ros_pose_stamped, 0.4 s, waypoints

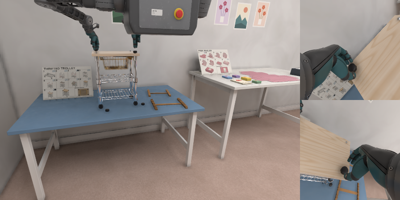R 429 19 475, 0 0 -100, 95 -31 0, 42, tips 14 19 125, 24 75 125, 6 75 125, -10 40 66. L 616 297 448, 0 -1 -100, -94 33 0, 38, tips 15 -21 124, 24 -73 125, 6 -73 126, -10 -40 66. Base. Camera -856 325 529, 89 -30 -34, -31 -95 2
right_pose: {position: {x: 0.4285, y: 0.0186, z: 0.4752}, orientation: {x: 0.810, y: 0.587, z: 0.000, w: 0.002}}
right_gripper: {position: 0.0416}
right_thumb: {thumb_x: 0.0144, thumb_y: 0.0185, thumb_z: 0.1247}
right_index: {index_x: 0.0237, index_y: 0.0750, index_z: 0.1251}
right_middle: {middle_x: 0.0064, middle_y: 0.0753, middle_z: 0.1253}
right_ring: {ring_x: -0.0099, ring_y: 0.0405, ring_z: 0.0662}
left_pose: {position: {x: 0.6160, y: 0.2974, z: 0.4479}, orientation: {x: 0.578, y: -0.816, z: 0.004, w: 0.001}}
left_gripper: {position: 0.0376}
left_thumb: {thumb_x: 0.0149, thumb_y: -0.0205, thumb_z: 0.1243}
left_index: {index_x: 0.0241, index_y: -0.0728, index_z: 0.1255}
left_middle: {middle_x: 0.0059, middle_y: -0.0733, middle_z: 0.1256}
left_ring: {ring_x: -0.0102, ring_y: -0.0401, ring_z: 0.0658}
base: {forward: 0.0000, left: 0.0000, turn_left: 0.000}

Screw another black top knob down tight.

right_pose: {position: {x: 0.4285, y: 0.0185, z: 0.4754}, orientation: {x: 0.810, y: 0.587, z: 0.000, w: 0.002}}
right_gripper: {position: 0.0418}
right_thumb: {thumb_x: 0.0147, thumb_y: 0.0182, thumb_z: 0.1243}
right_index: {index_x: 0.0237, index_y: 0.0751, index_z: 0.1251}
right_middle: {middle_x: 0.0064, middle_y: 0.0760, middle_z: 0.1252}
right_ring: {ring_x: -0.0099, ring_y: 0.0404, ring_z: 0.0655}
left_pose: {position: {x: 0.6170, y: 0.2967, z: 0.4478}, orientation: {x: 0.814, y: -0.580, z: 0.005, w: 0.004}}
left_thumb: {thumb_x: 0.0148, thumb_y: -0.0206, thumb_z: 0.1243}
left_index: {index_x: 0.0241, index_y: -0.0736, index_z: 0.1255}
left_middle: {middle_x: 0.0059, middle_y: -0.0739, middle_z: 0.1256}
left_ring: {ring_x: -0.0102, ring_y: -0.0401, ring_z: 0.0653}
base: {forward: 0.0000, left: -0.0002, turn_left: 0.000}
